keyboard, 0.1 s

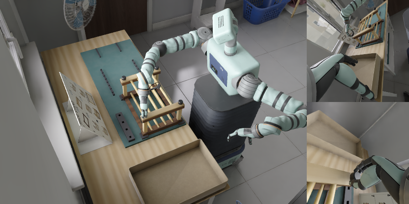R -25 1279 994, 0 100 1, -9 1 -100, 21, tips 12 22 105, 18 55 105, 4 55 105. L 431 1208 781, 0 100 0, 97 0 -26, 81, tips 13 10 103, 18 -89 104, 3 -90 105. Base. Camera 1489, 1 76 64, 100 -1 0

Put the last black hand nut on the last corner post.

R> x15 thumb 1 0 0
